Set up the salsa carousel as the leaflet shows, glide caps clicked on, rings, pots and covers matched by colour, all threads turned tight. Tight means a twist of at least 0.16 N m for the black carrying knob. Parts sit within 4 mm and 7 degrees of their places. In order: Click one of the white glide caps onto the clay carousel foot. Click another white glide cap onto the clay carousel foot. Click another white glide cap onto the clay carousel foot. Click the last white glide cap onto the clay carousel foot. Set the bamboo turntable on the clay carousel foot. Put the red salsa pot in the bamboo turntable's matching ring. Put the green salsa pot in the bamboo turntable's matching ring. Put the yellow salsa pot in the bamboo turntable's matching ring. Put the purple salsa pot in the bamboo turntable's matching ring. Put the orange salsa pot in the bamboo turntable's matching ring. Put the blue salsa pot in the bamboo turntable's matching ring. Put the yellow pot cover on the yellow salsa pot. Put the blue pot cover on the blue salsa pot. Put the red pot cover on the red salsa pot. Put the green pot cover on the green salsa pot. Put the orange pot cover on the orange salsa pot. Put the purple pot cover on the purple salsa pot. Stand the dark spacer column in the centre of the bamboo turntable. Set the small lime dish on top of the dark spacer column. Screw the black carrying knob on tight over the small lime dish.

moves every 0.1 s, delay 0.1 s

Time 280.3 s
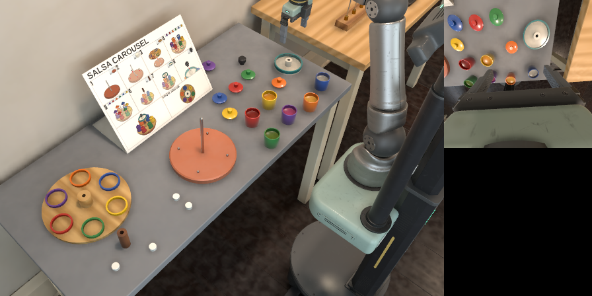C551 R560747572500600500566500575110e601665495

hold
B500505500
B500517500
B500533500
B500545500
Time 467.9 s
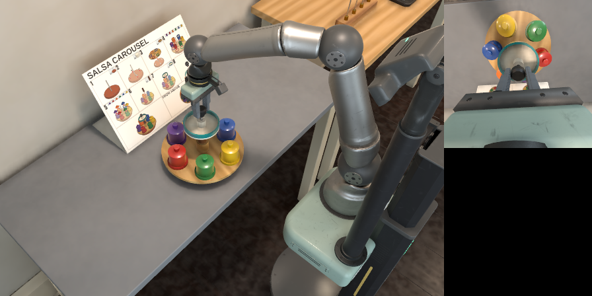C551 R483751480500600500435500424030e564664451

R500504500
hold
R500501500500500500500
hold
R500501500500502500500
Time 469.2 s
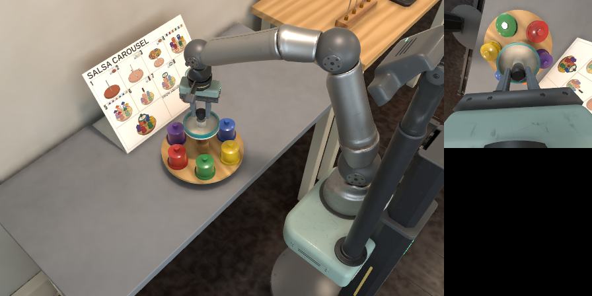C551 R483752480500600500406500535030e562664448

R501501500500554500500
R501501500500554500500
R502501500500554500500
R502501500500554500500
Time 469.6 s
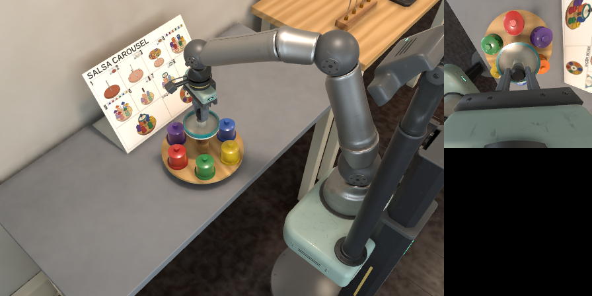C551 R483752480500600500462500592030e562664446

R502501500500554500500
R502501500500553500500
R502501500500554500500
R502501500500554500500
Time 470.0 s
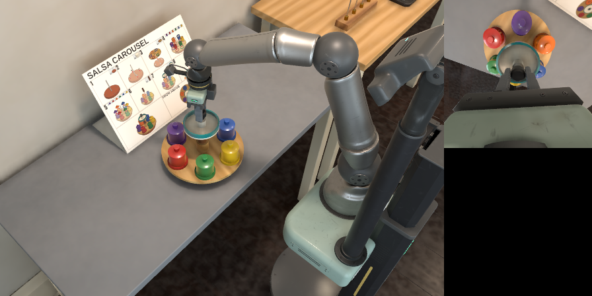C551 R483752480500600500550500587030e561664444

R502501499500554500500e497501492
R502501499500554500500
R502501499500554500500
R501501499500554500500
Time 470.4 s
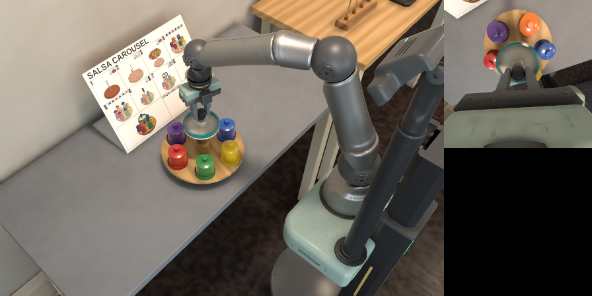C551 R483752480500600500595500532030e560665441

R501501499500553500500
R501501499500553500500
R501501499500554500500
R501501499500554500500
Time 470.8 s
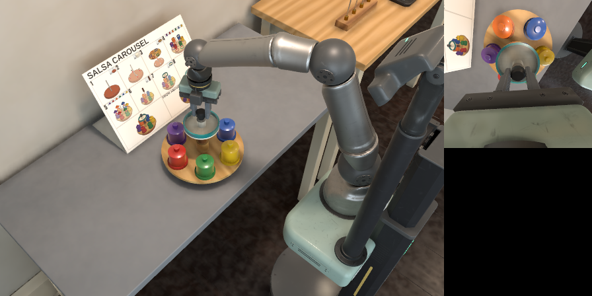C551 R483752480500600500589500454030e559665439

R501501499500554500500e496501491
R500501499500554500500
R500501499500553500500
R500501499500553500500
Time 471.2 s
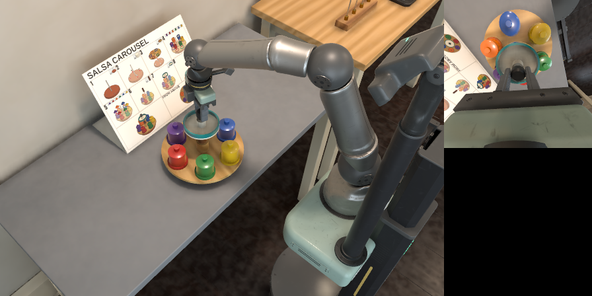C551 R483753480500600500527500404030e557666436

R500501500500554500500
R500501500500551500500
R500502500500540500500e492504486
R500502500500529500500e483511472
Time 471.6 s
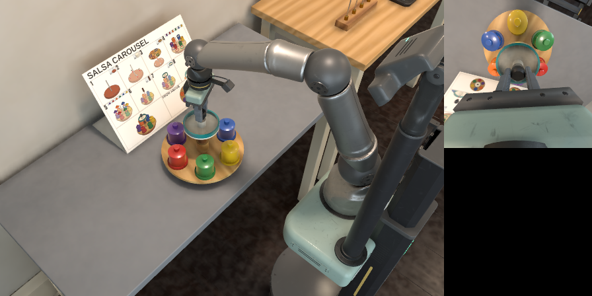C551 R483753480500600500456500410030e554667431

R500502500500521500500e476517463
R500501500500511500500
R500501500500504500500
hold
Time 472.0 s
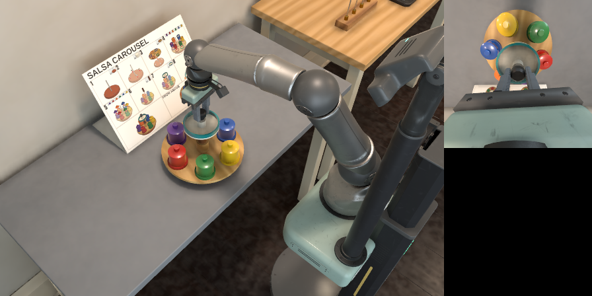C551 R483753480500600500439500421030e548671422

hold
R500501500500500500512
hold
R500501500
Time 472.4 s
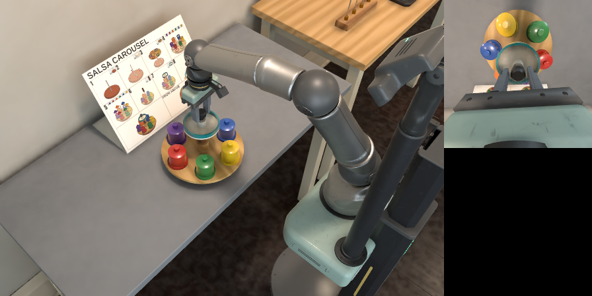C551 R483753480500600500438500421042e548671422

hold
R500500500500496500500e497502496
R500500500500482500500e496503494
R500500500500467500500
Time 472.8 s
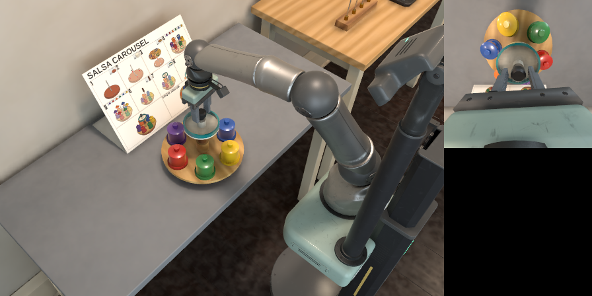C551 R483753480500600500449500414042e547672420

R500500501500455500500
R501500501500448500500
R500500500500446500500
R500499500500446500500
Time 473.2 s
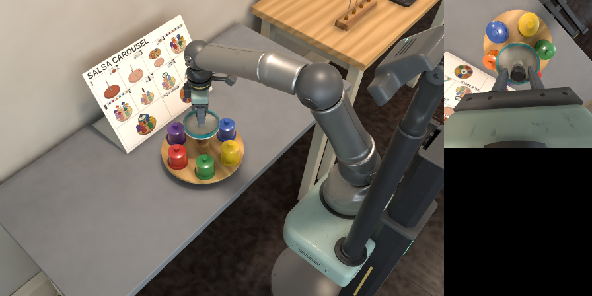C551 R483753480500600500521500402042e552669427

R500499500500446500500
R500500500500446501500
R500500500500446501500
R500500500500446500500
